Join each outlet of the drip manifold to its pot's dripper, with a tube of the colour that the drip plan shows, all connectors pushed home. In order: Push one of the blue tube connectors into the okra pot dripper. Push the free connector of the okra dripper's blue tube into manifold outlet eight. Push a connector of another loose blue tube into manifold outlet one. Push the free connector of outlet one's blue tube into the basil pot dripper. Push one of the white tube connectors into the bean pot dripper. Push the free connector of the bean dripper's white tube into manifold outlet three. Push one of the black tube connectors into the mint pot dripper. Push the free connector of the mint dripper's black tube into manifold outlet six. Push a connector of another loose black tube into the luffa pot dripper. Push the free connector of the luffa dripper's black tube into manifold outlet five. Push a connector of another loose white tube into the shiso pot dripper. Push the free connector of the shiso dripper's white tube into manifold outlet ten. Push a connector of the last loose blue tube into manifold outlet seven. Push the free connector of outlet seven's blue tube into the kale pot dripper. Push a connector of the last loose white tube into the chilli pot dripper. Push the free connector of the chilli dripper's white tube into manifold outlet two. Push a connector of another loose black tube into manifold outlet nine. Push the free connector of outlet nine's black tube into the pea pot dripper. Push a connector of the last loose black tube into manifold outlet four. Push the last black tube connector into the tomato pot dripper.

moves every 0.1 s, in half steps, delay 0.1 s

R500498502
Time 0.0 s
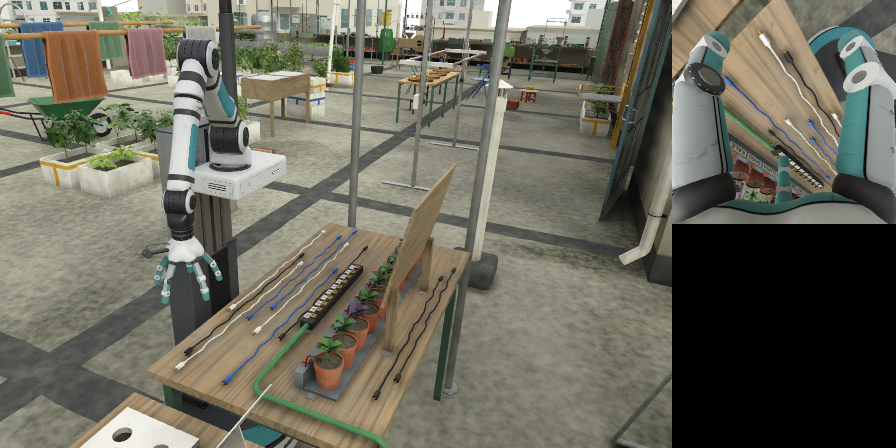C524 R399687555500600500542500591158t500410647i585472647m553573647r447573647l415472647e405539610

R514488509t500504500i496501500m498497500r502497500l504501500
R538470521498500502500t500507500i493502500m496494500r504494500l507502500
R564450535496500501500t500510500i491503500m494492500r506492500l509503500
R583436543496500501500t500510500i490503500m494491500r506491500l510503500
R592430547495500503500t500509500i490504500m494491500r506491500l510504500
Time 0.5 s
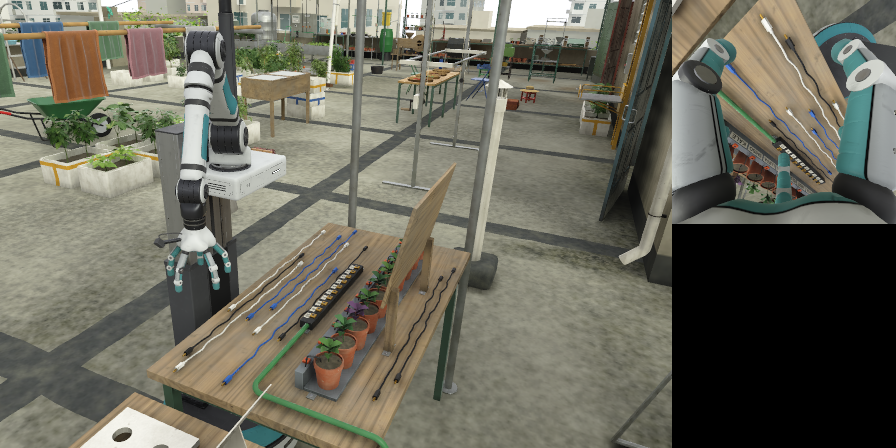C524 R411677561499600498542503591143t500420647i576475647m547564647r453564647l424475647e411531621

R594428548495500503500t500507500i490504500m494491500r506491500l510504500
R593428549496500501500t500505500i490504500m493491500r507491500l510504500
R592428549t500505500i490503500m493491500r507491500l510503500
R592428547498500502500t500506500i489503500m493491500r507491500l510503500
R592428547496500501500t500507500i489503500m493491500r507491500l511503500
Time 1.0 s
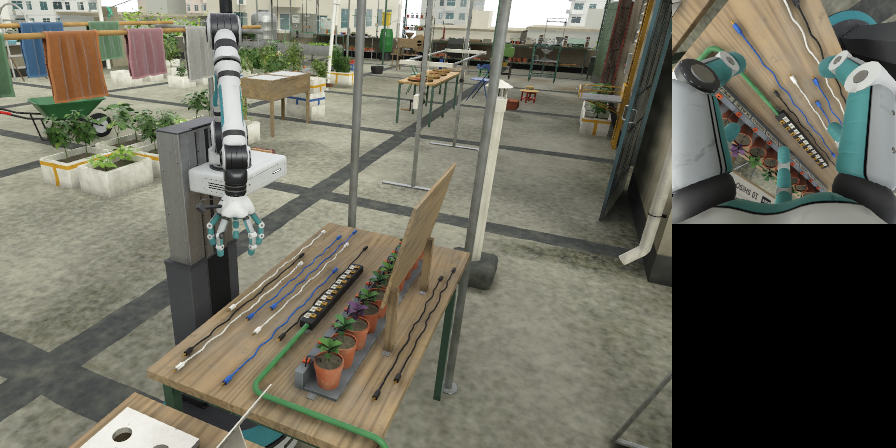C524 R434660573497600493542507590118t500429647i563480647m538552647r462552647l437480647e417522640

R594430548496500501500t500508500i489503500m493491500r507491500l511503500
R592430547498500502500t500509500i489504500m493491500r507491500l511503500
R592428545498500502500t500509500i489504500m493490500r507490500l511504500
R592428545498500502500t500509500i489504500m493490500r507490500l511504500
R594428546496500499500t500509500i489504500m493490500r507490500l511504500
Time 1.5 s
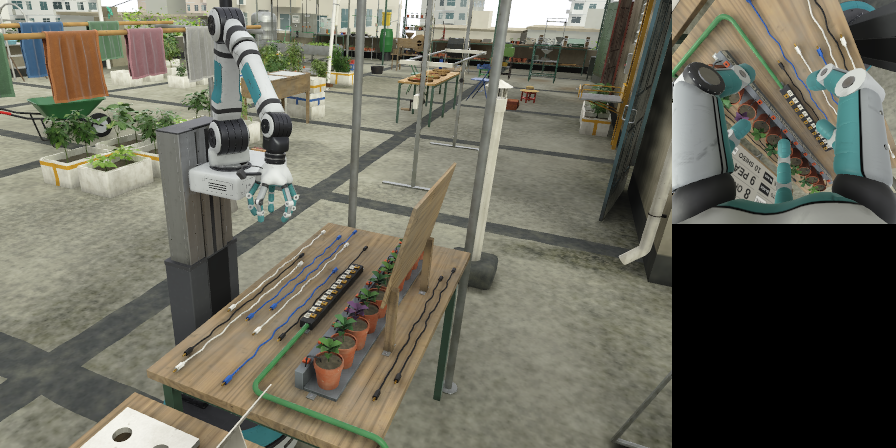C524 R462639587494599488542513590084t500443647i545485647m527538647r473538647l454485647e415518661

R594428546496500499500t500510500i488504500m493490500r507490500l512504500
R584434539498500502500t500510500i488504500m493490500r507490500l512504500
R567448531t500511500i488504500m493490500r507490500l512504500
R543466520500500500500t500511499i488504499m493490499r507490499l512504499
R517486508t500512499i494502499m496495499r504495499l506502499
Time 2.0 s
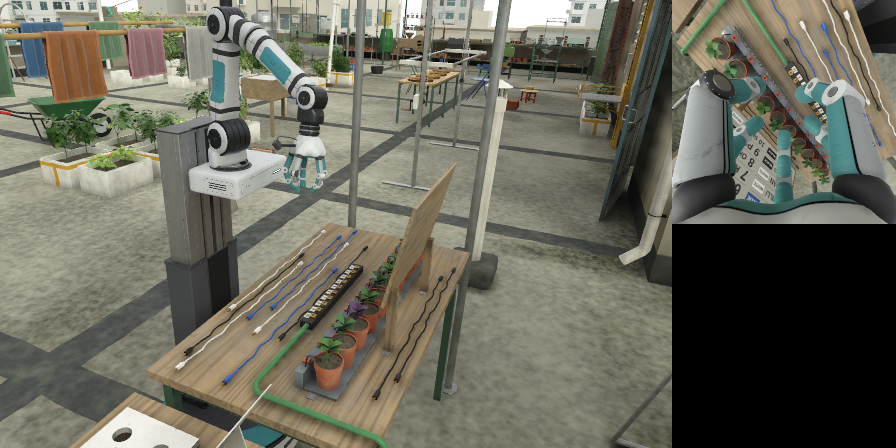C524 R482624597493599485542517589051t500459647i529491647m517524647r483524647l471491647e414518664

R502496500t500512500i494502500m496495500r504495500l506502500
Rt500512500i496501500m498497500r502497500l504501500
Ri499500500m500499500r500499500l501500500
Rt500511496i483505492m490486492r510486492l517506492
Rt500501500i499500500m500499500r500499500l501500500
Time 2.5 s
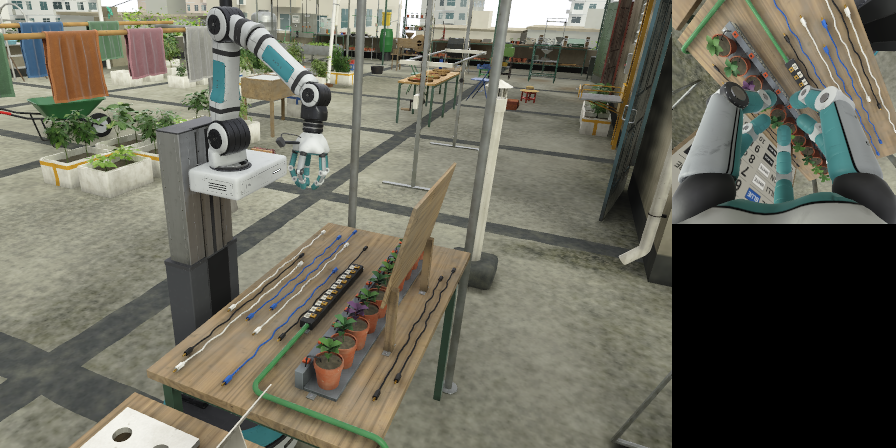C524 R482623597493599485542517589034t500473646i523493647m514519647r486519647l476492647e415518664

R497498497t500501500i500500501m499500500r501500500l500500501
Rt500509496i490503494m494492494r506492494l510503494
R496500499t500499501i504499502m502504502r498504502l496499502
Rt500499501m503504502r497504502
Ri509497504l491497504
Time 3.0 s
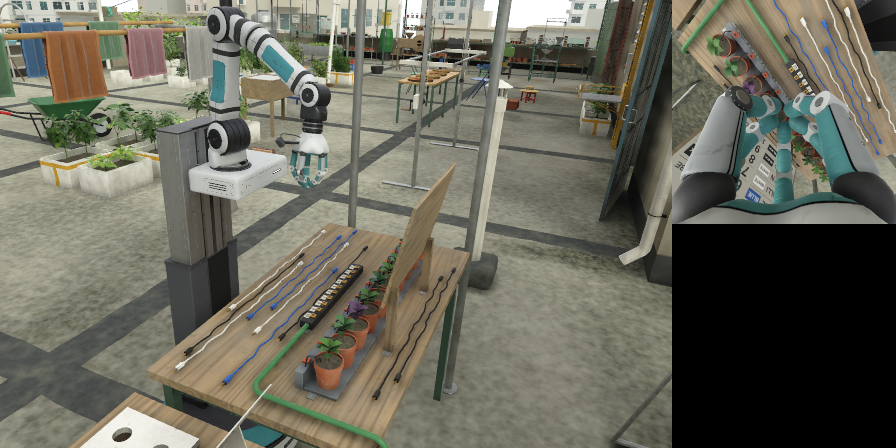C524 R482623597493599485542516589019t500480644i515495644m509513643r491513643l485495644e415518664

B499501500
B491504500
B478509500
B465514500
B455518500
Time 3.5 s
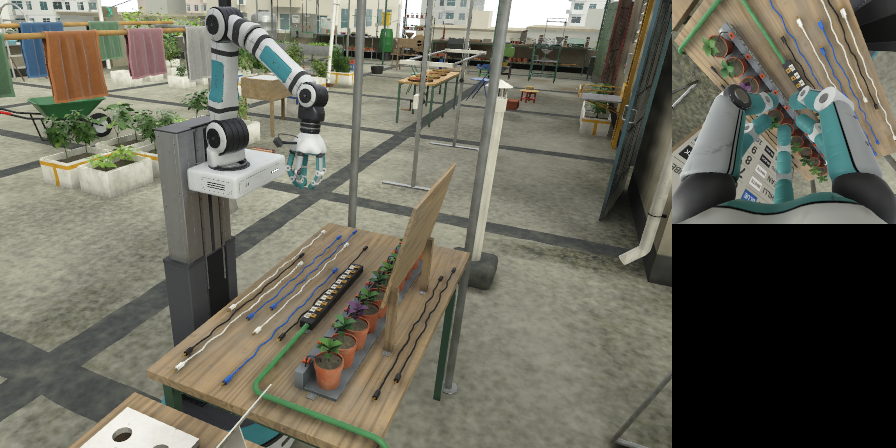C524 R476624602493599486542516589031t500476646i522493646m514519646r486519646l478493646e408518671

B449521500
B448521500
B452519500
B461516500
B473511500
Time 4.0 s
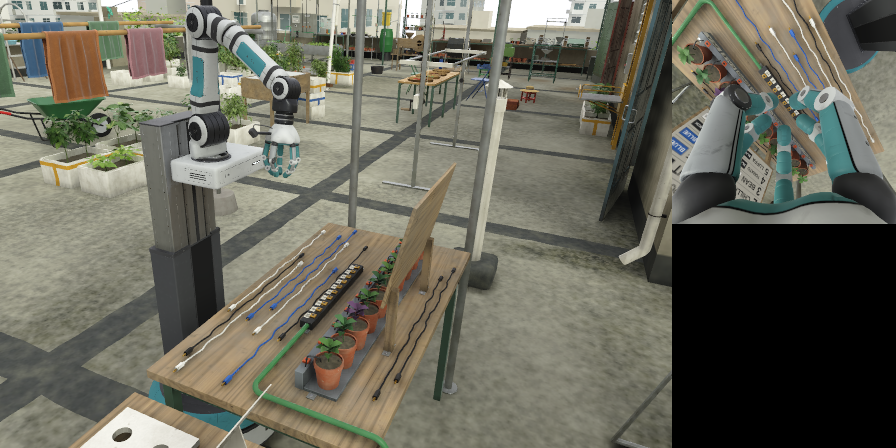C524 R458623623493599485542517589031t500476646i522493646m514519646r486519646l478493646e392518688

B487506500
hold
hold
R501500496
hold
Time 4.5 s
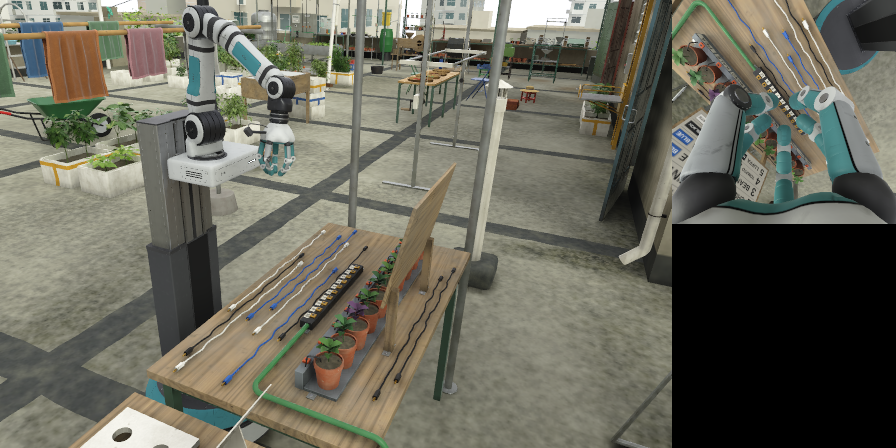C524 R455624626493599485542516589031t500476646i522493646m514519646r486519646l478493646e387518693

hold
hold
hold
hold
hold
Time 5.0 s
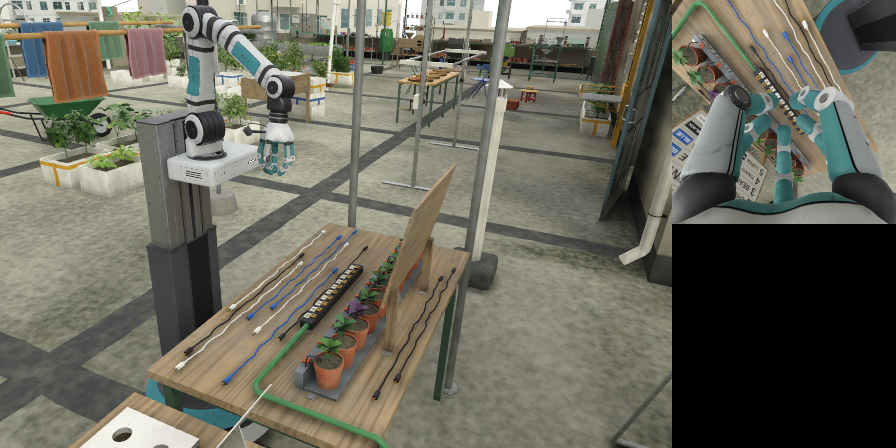C524 R454623627493599485542516589031t500476646i522493646m514519646r486519646l478493646e387518694

R498502500
R498506500e500508500
R498512500e500516500
R498518500e500522500
R498524500e500526500
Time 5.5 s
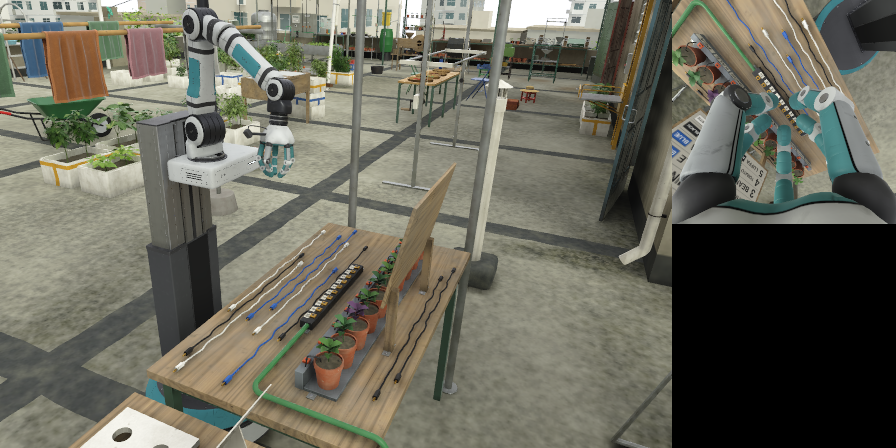C524 R454626627493599485542516589031t500476646i522493646m514519646r486519646l478493646e387520693

R498532500e500534500
R498538500e500540500
R496544499e500542500
R496548499e502542498
R498548500e503542497
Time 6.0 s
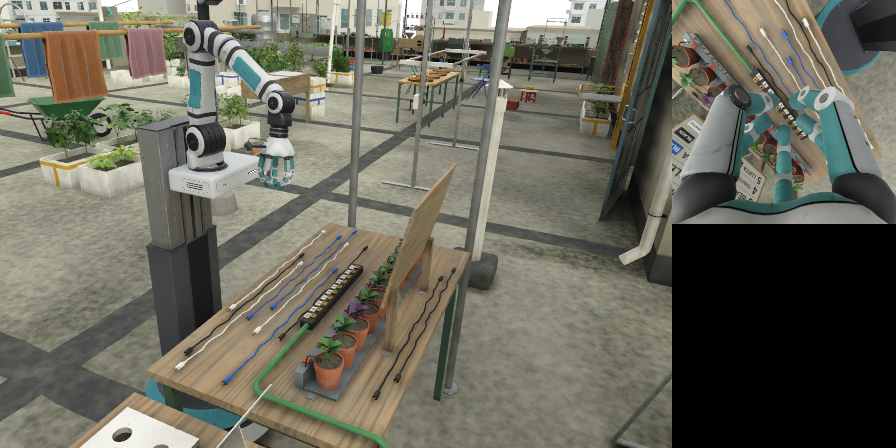C524 R454638627493599485542516589031t500476646i522493646m514519646r486519646l478493646e387531693

R498546500e502542498
R498544500e500542498
R498540500e500542500
R498540500e500542500
R498540500e500542500
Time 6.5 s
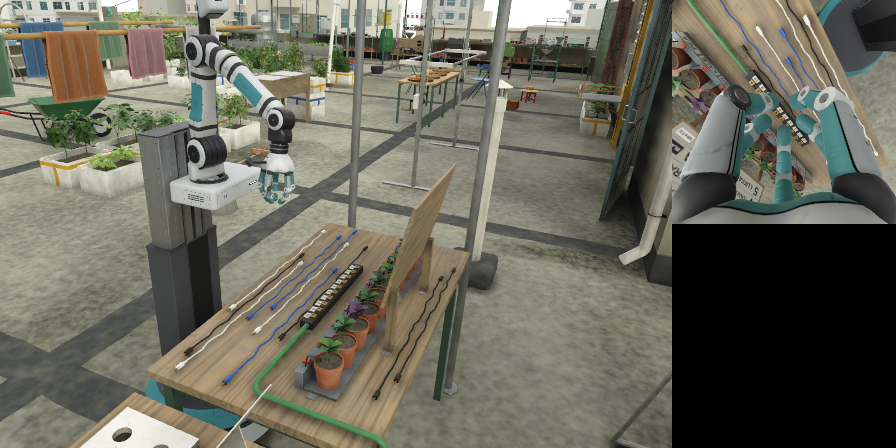C524 R454649627493599485542516589031t500476646i522493646m514519646r486519646l478493646e388541693

R498542500e500542500
R498538500e500542500
R498540500e500542500
R498538500e500542500
R498538500e500542500
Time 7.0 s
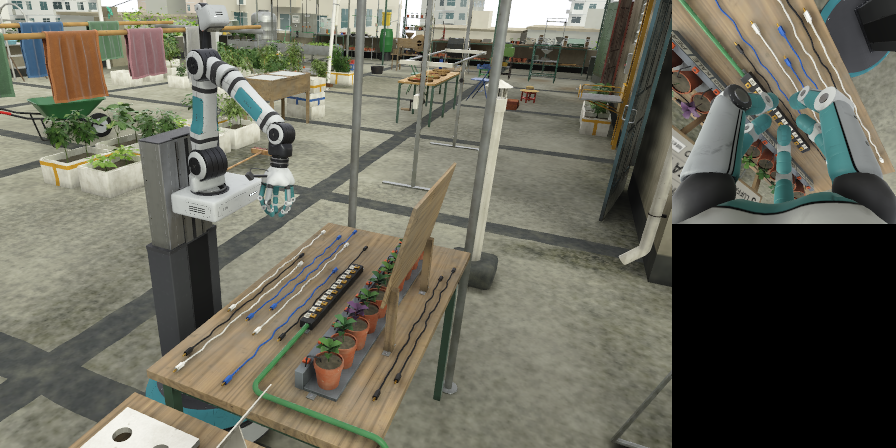C524 R454661627493599485542516589031t500476646i522493646m514519646r486519646l478493646e388554693

R498540500e500542500
R498542500e500542500
R498540500e500542500
R498542500e500542500
R498540500e500542500
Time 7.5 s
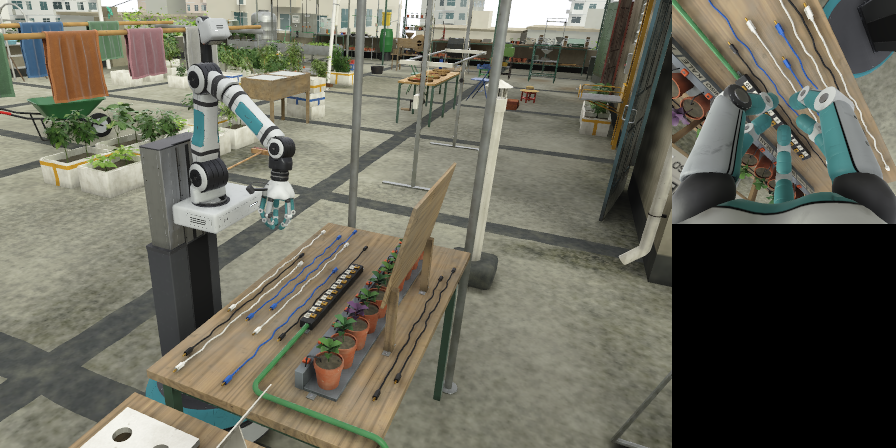C524 R454672627493599485542516589031t500476646i522493646m514519646r486519646l478493646e388566693

R498540500e500542500
R498542498e500542500
R498542500e500542500
R498538500e500542502
R498540500e500542500
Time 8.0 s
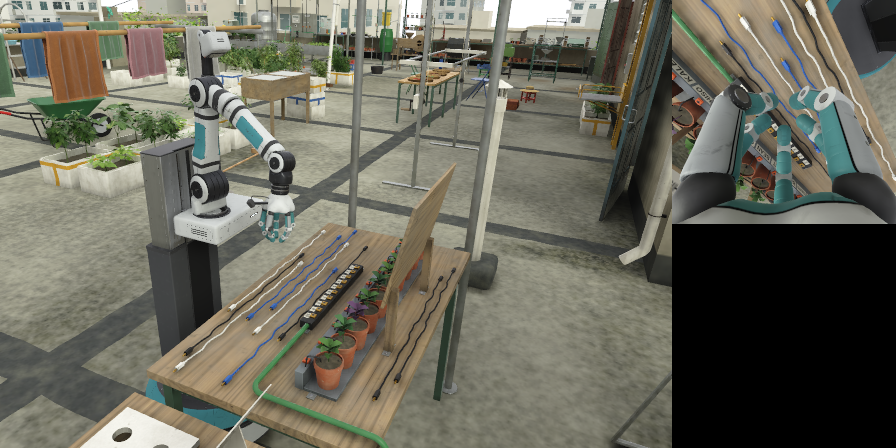C524 R454683627493599485542516589031t500476646i522493646m514519646r486519646l478493646e388575693

R498540500e500542500
R498540500e500542500
R498542500e500542500
R498542500e500542500
R498542500e500542500
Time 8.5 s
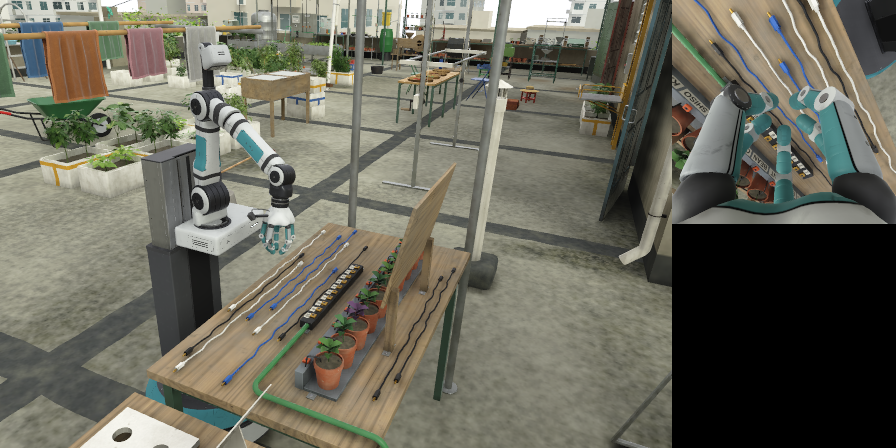C524 R454694627493599485542516589031t500476646i522493646m514519646r486519646l478493646e388586693

R498540500e500542500
R498540500e500542500
R498540500e500542500
R498540500e500542500
R498540500e500542500
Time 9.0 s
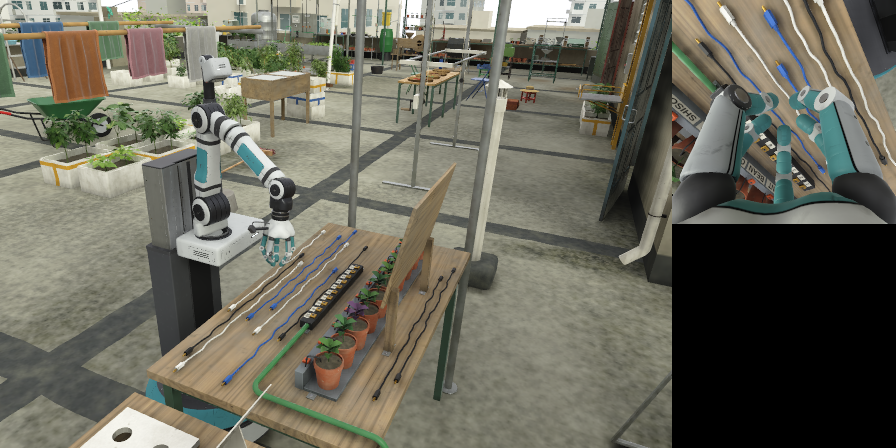C524 R454706627493599485542516589031t500476646i522493646m514519646r486519646l478493646e388598693

R498540500e500542500
R498540500e500542500
R498540500e500542500
R498538500e500542500
R498534500e498542502
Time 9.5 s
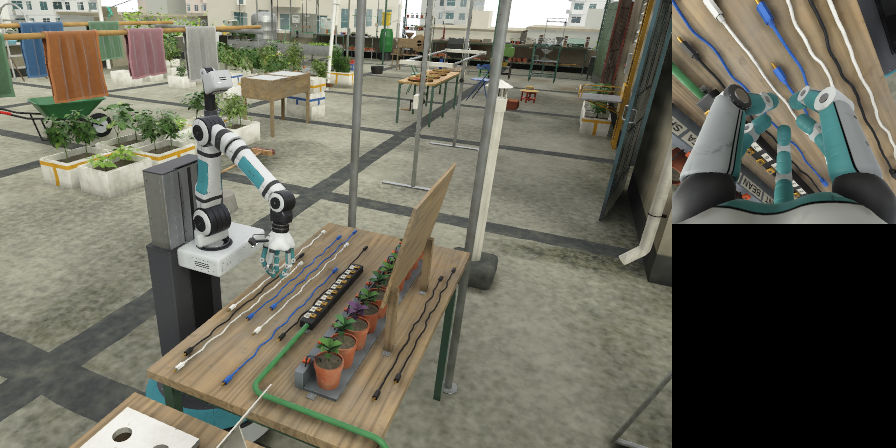C524 R454717627493599485542516589031t500476646i522493646m514519646r486519646l478493646e388609693

R500528500e497540503
R500522500e498530502
R498514500e500518500
R498508498e500508500
hold
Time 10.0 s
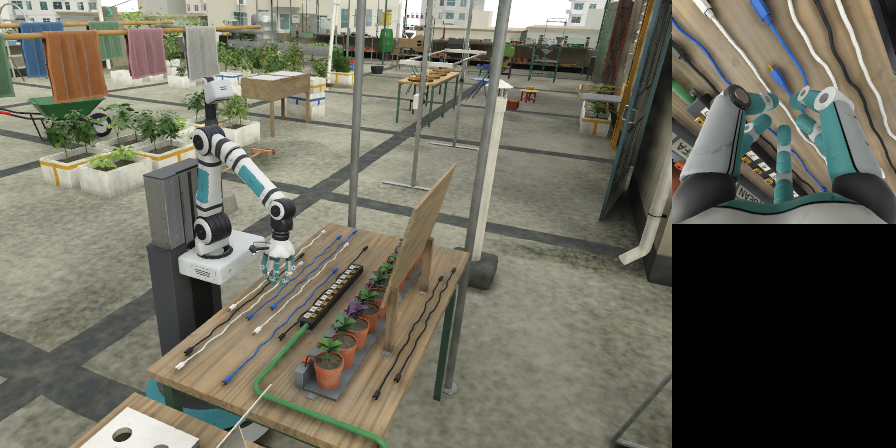C524 R454723627493599485542516589031t500476646i522493646m514519646r486519646l478493646e387618694

hold
hold
R498504500
R498514500e500514500
R498530500e500532500
R498540502e500542500
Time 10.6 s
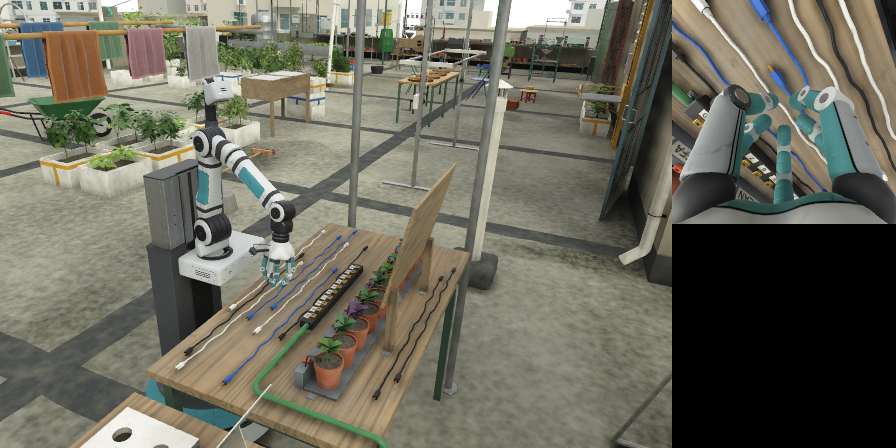C524 R454727626493599485542516589031t500476646i522493646m514519646r486519646l478493646e387621693

R498540500e500542502
R498530500e500534502
hold
hold
hold
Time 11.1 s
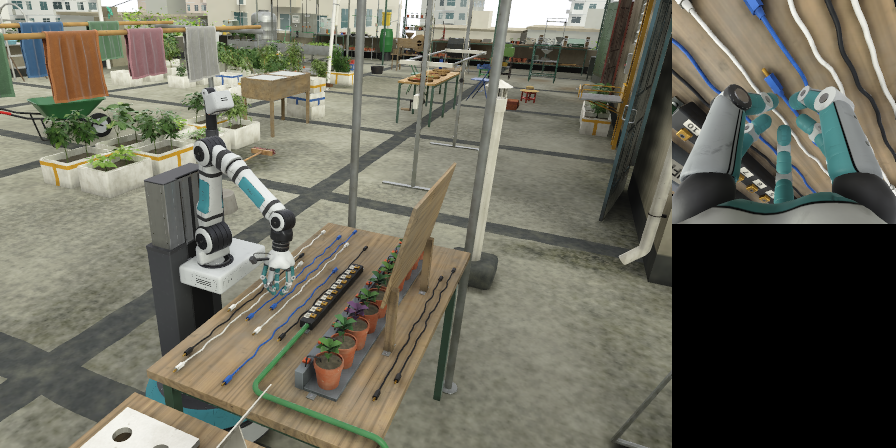C524 R454733627493599485542516589031t500476646i522493646m514519646r486519646l478493646e387628694

hold
hold
R496502501
R493504503500502500500
hold
hold
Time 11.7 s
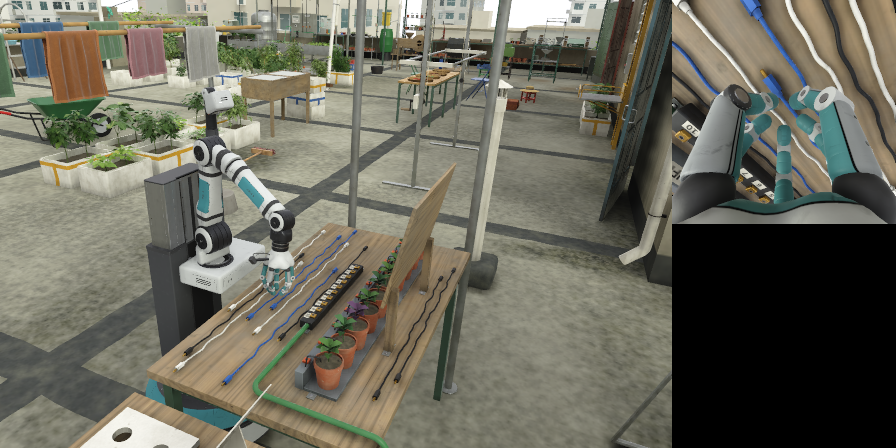C524 R454734627493599485543517589031t500476646i522493646m514519646r486519646l478493646e387628694

hold
R497508495491500504500t500503500i497501500m498497500r502497500l503501500
R496516491482500508500t500504500i496501500m497496500r503496500l504501500
R498518491477500511500t500504500l504501500
R498518489477500511500t500504498i494502497m497495497r503495497l506502497
R498518489477498511500t500514493i481506489m488484489r512484489l519506489
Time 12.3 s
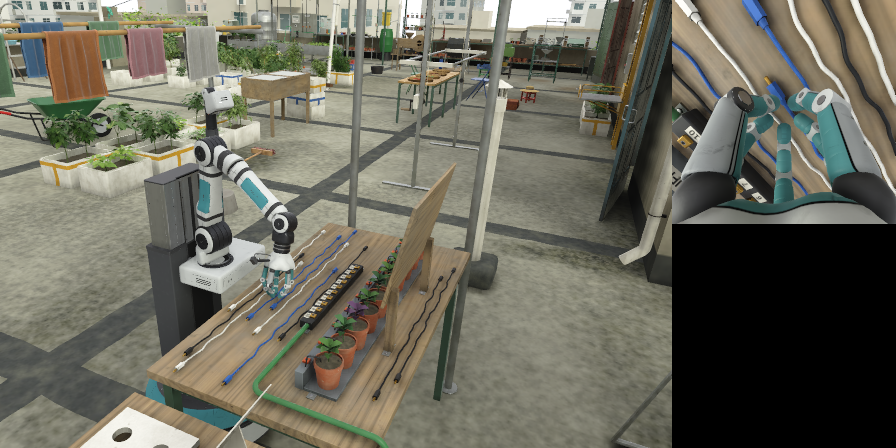C524 R453736625488596474542528586024t500480646i519494647m512516647r488516647l480494647e388628693

R498518491477498511500t500500501i499500500m500499500r500499500l501500500
R499520496480500508500t500506497i491503495m494492495r506492495l509503495
R498522498487500505500t500506497i491504495m494491494r506491494l509504495
R498520500493500503500t500497502i506499503m503505503r497505503l494499503
R498516500t500492504i511497505m506509505r494509505l489497505
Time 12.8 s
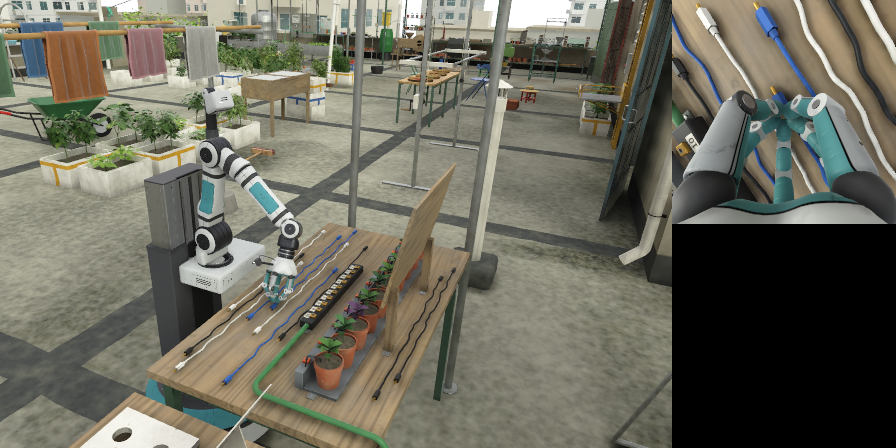C524 R453742623480588457538547580006t500487643i509496642m506508642r494508642l490496642e393629691

Rt500489503i514496504m508512504r492512504l486496504
R497504497500500500500t500492501m509514505r493510503
Rr496505501
Rm504505502r496505502
hold
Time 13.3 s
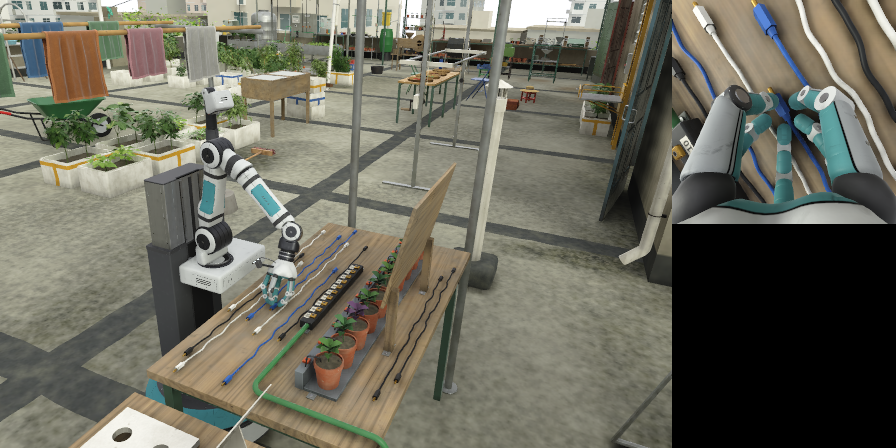C524 R453743623479587456538548579028t500476646i522492646m512517645r488517645l477492646e394629691

Rm503505502r496505502
R495502495507500497500m504505502
R492500490511500494500r496506502
R490500488514500493500m504506503
R491502486516500493500r496505502
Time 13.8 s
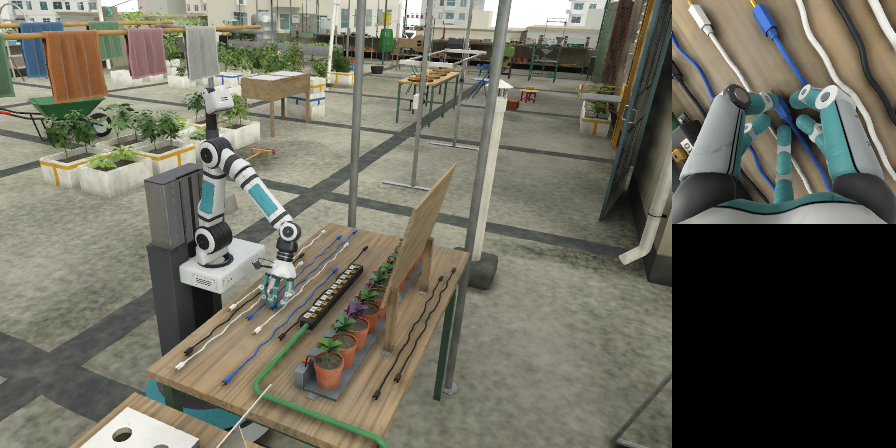C524 R452743622482590461539543581032t500476646i523492646m514520646r486520646l476492646e393629691

R493506486523500491500m504504502r497504502
R494508489527500488500m504503502r497503502
R496508491527500488500
R495508493523500489500r497502502
R497508497514500493500
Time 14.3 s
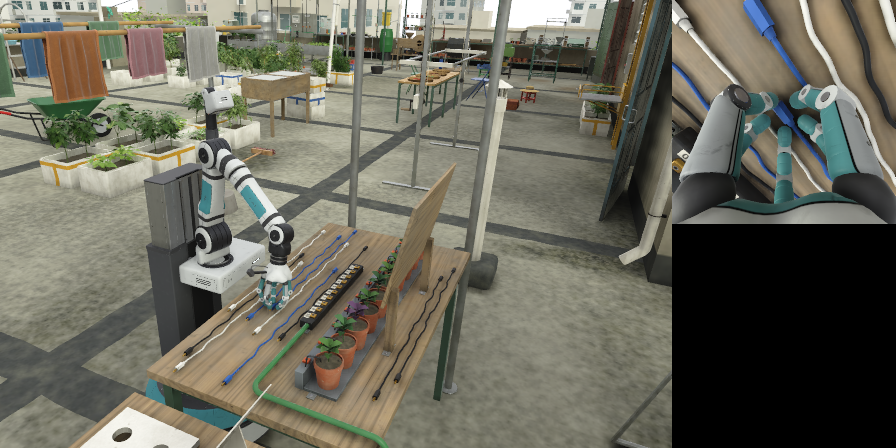C524 R451744620491598482542521588034t500476646i523492646m515521646r486521646l476492646e392629689

hold
R498506500r497501502
Rm503502502
hold
Rm503502502
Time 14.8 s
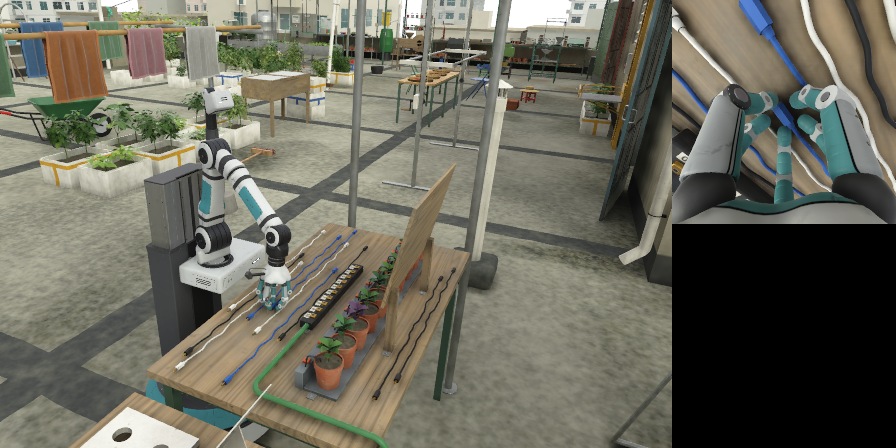C524 R451744620493599486542516589034t500475647i523492646m515520646r486521646l476492646e392629688

Rm503502502r497501502
hold
R498508500i498501501m499498501r500498501l502501501
Ri496502500m497496500r503495500l504501500
Rm497496500
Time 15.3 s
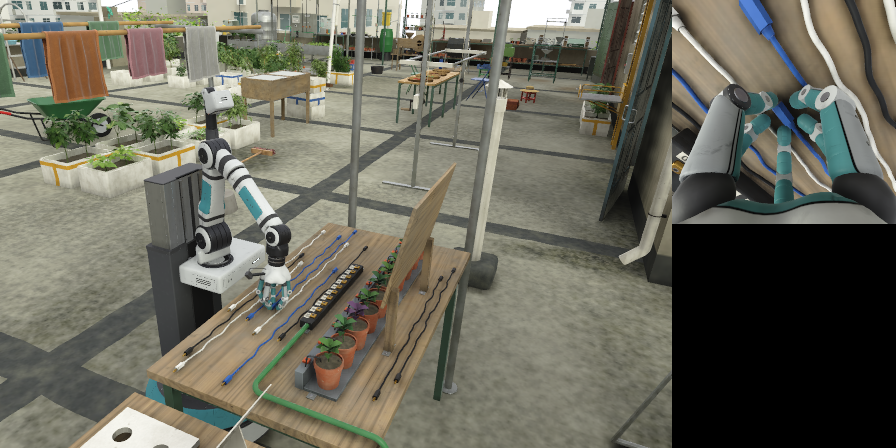C524 R451744620493599486542516589033t500475647i523492647m514519647r486520647l477492647e392629688

Ri495502500m497496500r503496500l505502500
Ri495501500m497497500r500501500l504502500
Rm499499500l504502500
Ri495502500m500501500l505502500
Ri495502500l505501500
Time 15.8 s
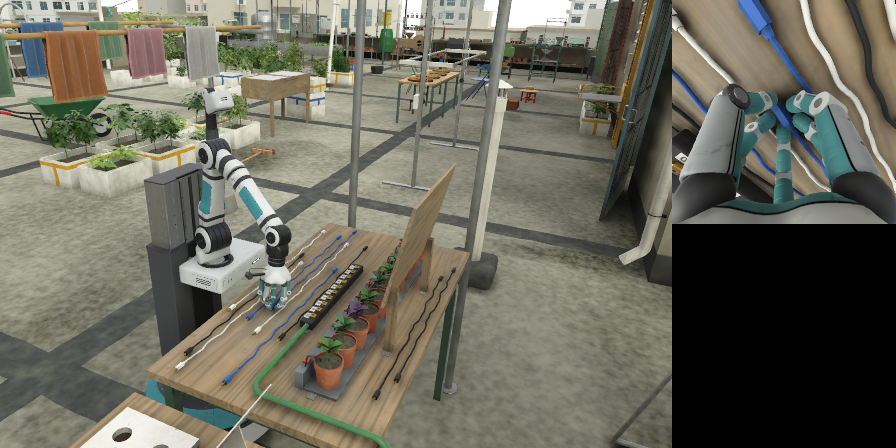C524 R451744620493599485542516589026t500475647i516494647m511515646r488516646l483495647e392629688

Ri495502500l505501500
Ri494502500l500500499
Rt500503499i496501498m499498500r501499500l504501498
Ri496501497m498498499r501498499l505501497
R498504500495500503500
